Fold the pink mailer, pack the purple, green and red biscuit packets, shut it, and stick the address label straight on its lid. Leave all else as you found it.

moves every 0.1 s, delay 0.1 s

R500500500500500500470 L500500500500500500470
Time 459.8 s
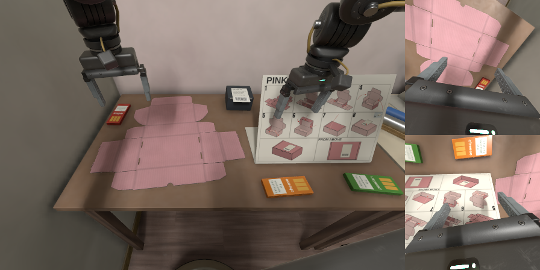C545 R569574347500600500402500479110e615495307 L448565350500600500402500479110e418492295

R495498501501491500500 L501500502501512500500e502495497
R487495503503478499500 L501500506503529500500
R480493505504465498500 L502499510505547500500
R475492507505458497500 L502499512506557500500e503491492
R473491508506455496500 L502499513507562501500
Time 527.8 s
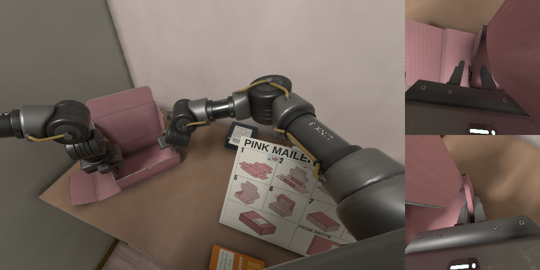C545 R464636377469577556587500549009e545559343 L418631339486595527589500545036e379539297

R535503516502508501500 L496477503495507496464
R539503518503510501500 L481491510494508494500
R540503518503511500500 L475501518494509494500
R541503518503511500500 L473510531495509495500
R540503518503510500500e522500501 L474515542496509496500
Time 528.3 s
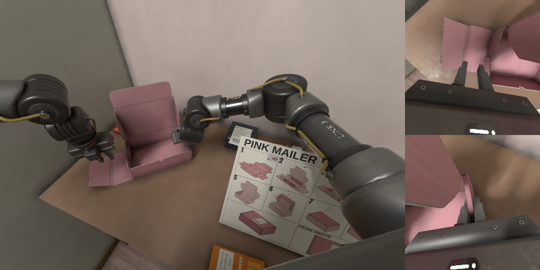C545 R481636383477577560594500535009e555559345 L415620342496598521594497533017e375531292

R538503517503509500500e521499501 L476518549497509497500
R533504514503508500500e518501500 L476519548498508498500
R523506510503506500500e513504500 L477518539498505499500
R514508507503503500500e508506499 L479514528499503500500
R508508505e505506499 L486509515
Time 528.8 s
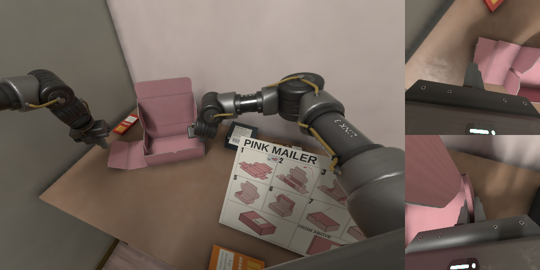C545 R497636389487577562598501520009e564558345 L402628363504599515598493521000e381538298

R504508503504500500500
L499502502500500500500
hold
hold
L501501501
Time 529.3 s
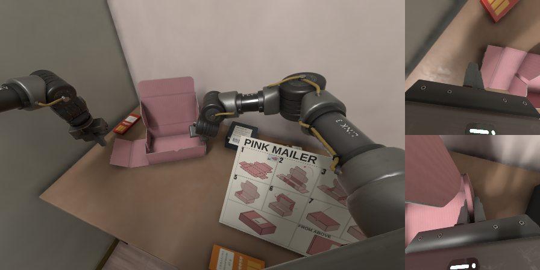C545 R498637390488578562598501519009e565558345 L399630367504599515598493519000e383540301

hold
hold
L502501502
hold
hold
hold
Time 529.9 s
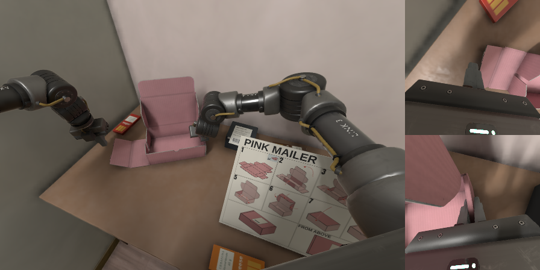C545 R498637390488577562598501519009e565558345 L399630367504599515598493519000e383540301

L499522501
L499541501
L498543500
R501507503 L501528502
L509514503500500497500
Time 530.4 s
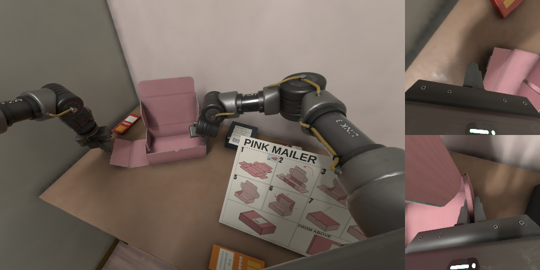C545 R499636390488577562598500519009e565558345 L399642367504599515598493519000e384548302

L518506505500500493500
L526501507500500487500
L531499508501500482500
L532495507502501479500
L527489507502501479514
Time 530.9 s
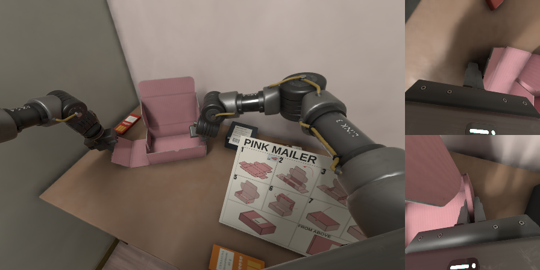C545 R499637390488577562598500519009e565558345 L408645369520597515596477519000e384553302

L521480505502501483500
L516473505502500487532
L515471505503499488500
L517474505504499487527
L520480505507497486500e481504483
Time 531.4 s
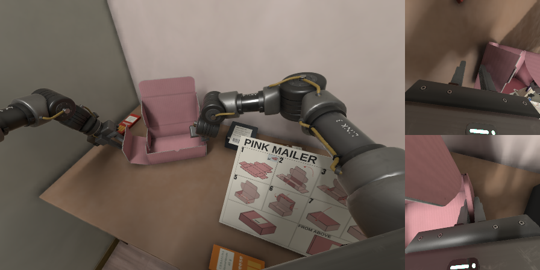C545 R499637391488577562598500519009e565558345 L418634371546587519586451517031e379554298

L521486505509495487513
L524492506511494488500
L524497506511493491500
L516500505507495494500
L507501503
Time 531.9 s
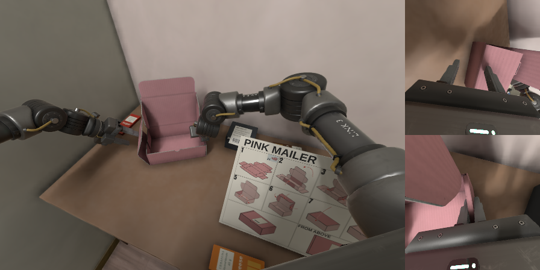C545 R499637391488577562598500520009e565558345 L430627373560571538572432514058e369561289

hold
hold
hold
L517503504504495502497
L533504508509489504495
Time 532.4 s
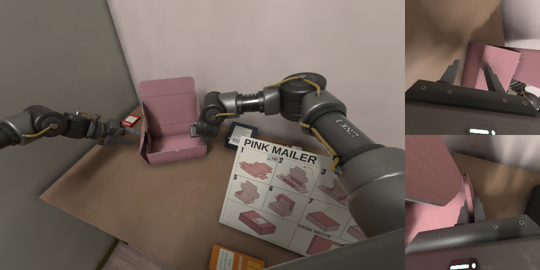C545 R499637391488577562598500519009e565558345 L431627374561569539570430514058e369561289

L540503508511487510500
L536503508510488518503
L529501509510490525500
L518501507509491528500
L508501504506494521500
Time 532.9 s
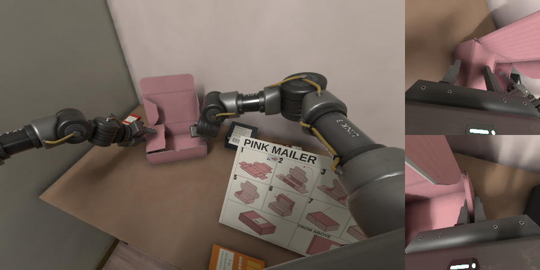C545 R499637391488577562598500520009e565558345 L446627377533571562583447517053e374563294

L503501503
hold
hold
hold
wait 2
L499508502500499511494
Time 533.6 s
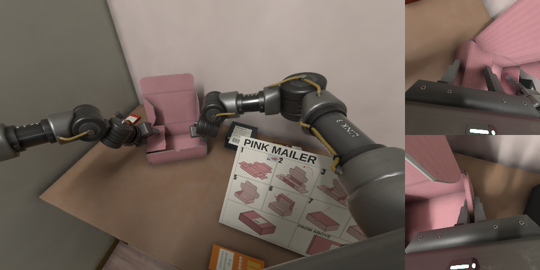C545 R499637391488577562598500519009e565558345 L447627378520572566589458519056e381560300

L498514503501498521483
L496517504500499523500
L494516503498500519471
L494515503496500515500
L494515503496500512490e524497511
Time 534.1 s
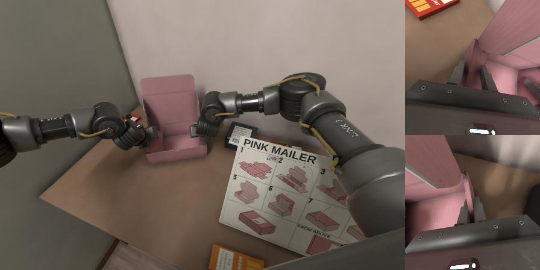C545 R499637391489577562598500518009e564559346 L444631378499575566596483520029e391557307

L493512504497500510490
L492509504497501508490
L492507504498500504491
L494506504499500502492
L496504504500499501494
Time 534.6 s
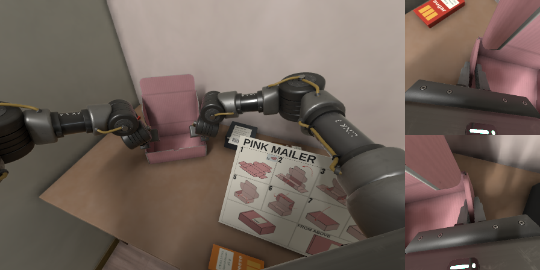C545 R499637391489577562598500518009e564558346 L442633379487577563598500520012e399555310

L498503504500499501495
L498503504500499500495
hold
hold
L499506504500498501504
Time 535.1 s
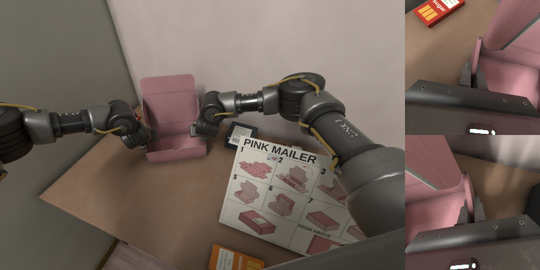C545 R499637391489577562598500517009e564558346 L442634379488577563598500519008e399555310

L500509505500499501500
L500513505
L500516505
L499519504
L499521504499498500504
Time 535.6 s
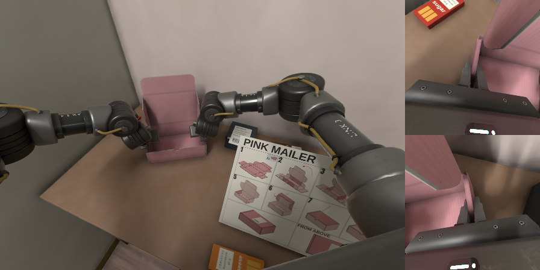C545 R499637392489577562599500517009e564559346 L442634380488576564598500518009e399556311

L499522503
L500521503
L500521503
L500521504
L500521504
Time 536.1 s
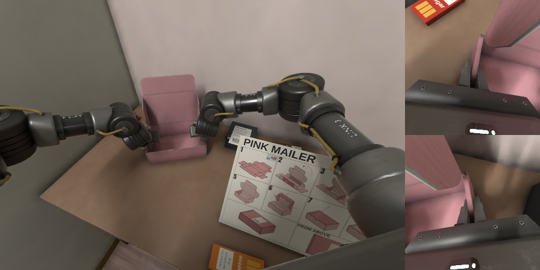C545 R499637392489577562599500517009e564559346 L442636380488577563598499519010e399558311

L499520504501499501510
L499518504501499503505
L498516504500499505500
L498515504
hold
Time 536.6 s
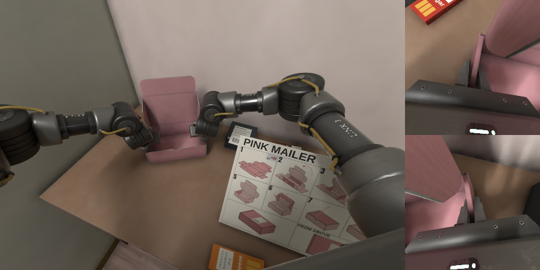C545 R499637391489577562599500517009e564559346 L442637379486579560598503519015e400558311

L499513505
L499515505
L499517505
L499518505
hold
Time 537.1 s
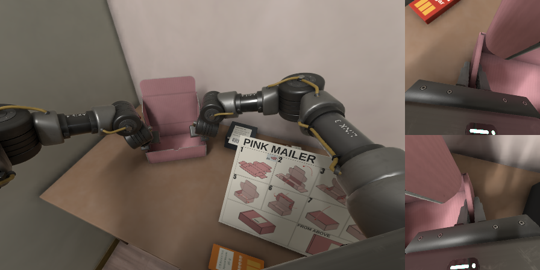C545 R499637391489578562599500517009e564559346 L442638379486580559598503519015e401558312

hold
hold
R498505503504498501521 L499507508507500500515
R499503503504499501533 L499497509508500499527
L499486505508500499500
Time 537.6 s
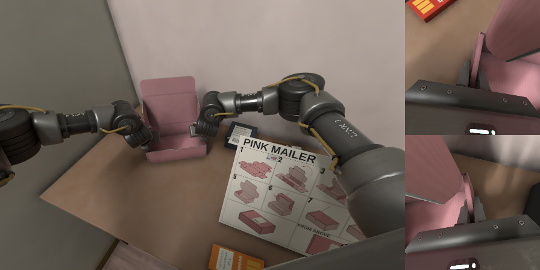C545 R499636391490578562599500517011e564558346 L442637379488580559598501518026e400557311

R499502503 L501477496
R500501502 L503466487
R501499500 L503461481501500501500e496472497
R501491496 L496466477499504500500e484471492
R502481491 L487474474498510500500e468477483
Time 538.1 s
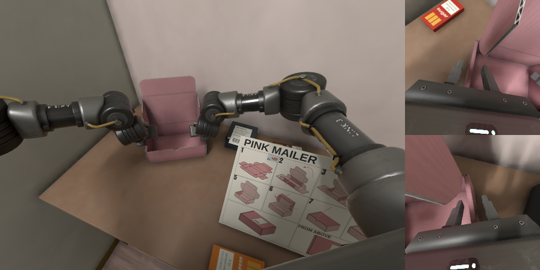C545 R499636390489576564598500518042e565558345 L443623373489577563599500517042e397550309

R502469485 L473486480496518500500e448490468
R501461480 L463492492495524499540
R501461472495501500500e492456500 L459500512496523499540
R504465466488504500500e489440496 L461506529498517499540
R525476465480512503500e506436492 L465511539499512500500
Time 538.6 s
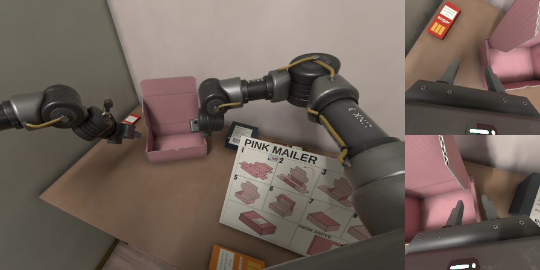C545 R500620380488578562598501517042e566547345 L429618371509581559599499486066e376545295

R548487469475519506500e533452490 L467513541499509501500
R566496480478522508500e559477490 L468513543499507501500
R573503489483520508500e570497488 L470514543500506501500
R575507494488519507500e573507484 L472515541500505500500
R574506494490518506500e572508478 L474515538500503500500
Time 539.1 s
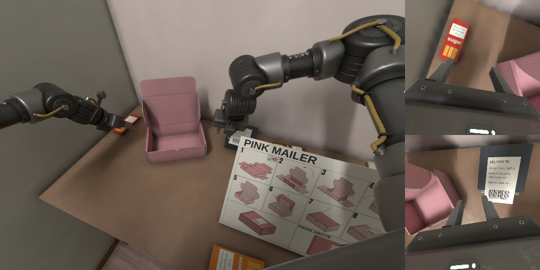C545 R526616369493593536598514485042e583529340 L412625391516582555596500472084e377550296

R573506491492518506500e569511473 L479514531500502500500
R573506490493518506533e568511467 L485512524500501501500
R573506487493517506500e564512462 L492507514
R572506486494517505500e560512458
R571506483494516505500
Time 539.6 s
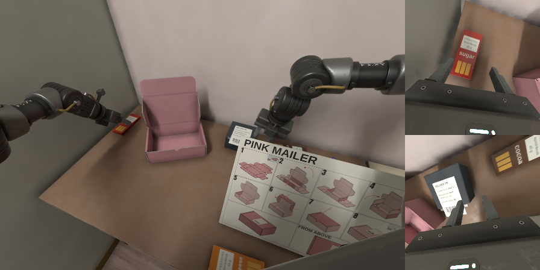C545 R563619364492596526587520454042e618534326 L404630403518582554595500469084e389556304

R570506482494516504500
R570506481494516504500
R570507480495516504500
R570508479495516504500
R568509478495516504500
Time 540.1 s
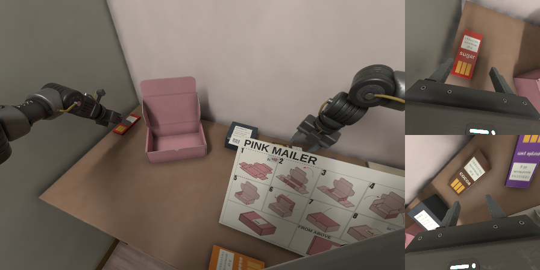C545 R598622355490598519569521431066e643542301 L404631403517582555595500469084e390556305

R564511478495515503500
R558514480496513503500
R545517485497510502500 L500500500
R532518489498507501500
R517513494499504500500
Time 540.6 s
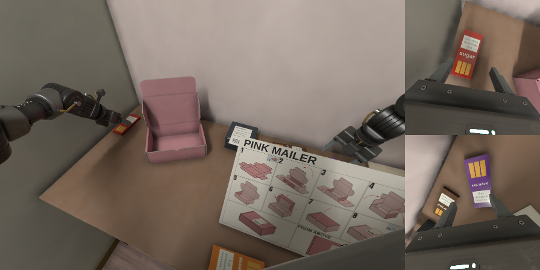C545 R627630345488598515550519415075e654551279 L404630403517582555595500469084e389556305

hold
hold
hold
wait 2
R500499499 L499499499
R500498499
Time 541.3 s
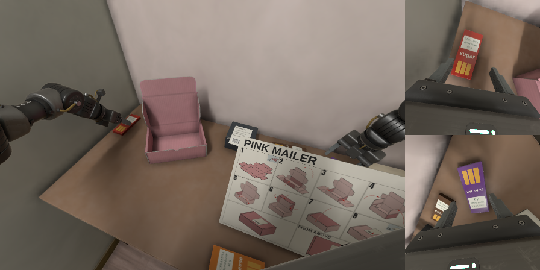C545 R629631345489598515549518415075e654551278 L404630403517582555595500469084e390556305

hold
L500500499
hold
hold
R500512500494500495500 L496510507499501500500
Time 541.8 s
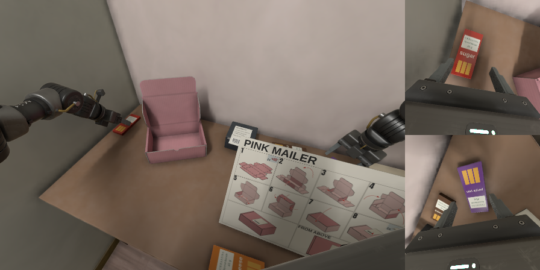C545 R629631345489598515549518415075e654551278 L404630403517582555595500469084e389556304

R500523500488500491500 L493520513499502500500
R500530502488500491500 L494529514499502500500
R500530503492500494500e487496530 L496530510
R500523500496500497500 L498523504500501501500
R500514498 L500513500
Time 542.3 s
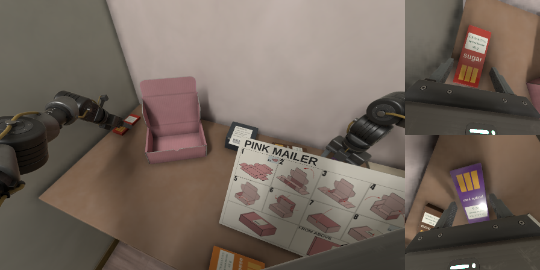C546 R629643345500600500550500413075e649550290 L402642407519583553594499467084e402565309

R500507497 L500507499
hold
hold
R500500501500500500496 L500500500500500500496
R500499500 L500499500
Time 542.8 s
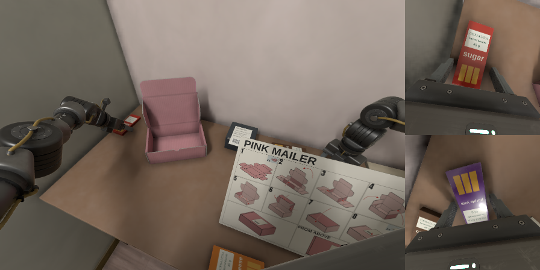C545 R629646345500600500550500413075e648550293 L402645407519583553594500467084e408570310

R500499500500500500496
L500500500500500500496
R500500500500500500496
L499500500500500500496
R500500499500500500496
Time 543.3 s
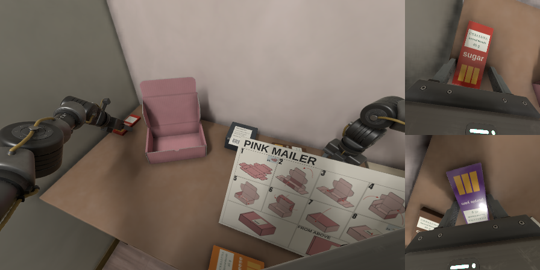C545 R629646345500600500550500413064e648550294 L402645407519583553594500466072e408570311

L500499500500500500496
R500500500500500500496
L500500500500500500496
hold
R500500500500500500496 L500500500500500500496
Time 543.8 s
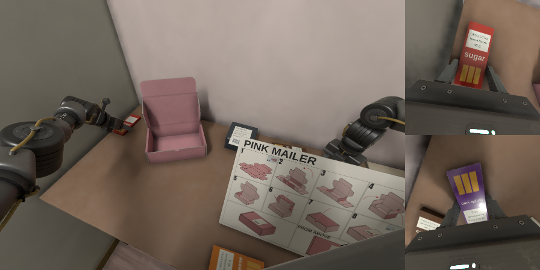C545 R629646345500600500550500413058e648550294 L402645408519583553594500466064e408570311

hold
R500500500500500500506 L500499500500500500496
hold
L500500500500500500496
L500500500500500500506
R500500499500500500506
L500500500500500500506
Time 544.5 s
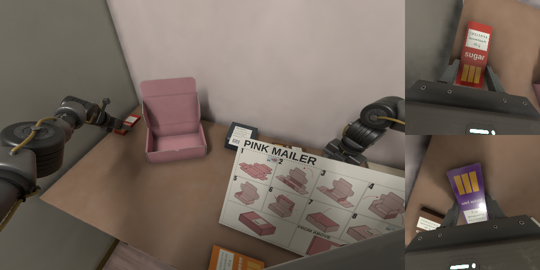C545 R629646345500600500550500413057e648550294 L402644408519583553594500466058e408570311

hold
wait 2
L501489492500500500506
L503476486501500500500
L504461480502501501500
L507456472502502501500
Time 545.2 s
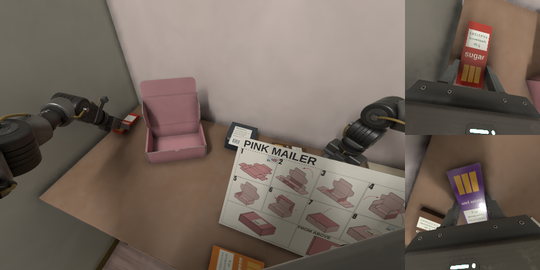C545 R629646345500600500550500413057e648550293 L402639404518583553594501467057e398565308

R500500500 L508451468502503501500
L510450465503503501506
Re500500499 L511451464503503502500e464468472
L513453463502504502500
L514453463501504502500
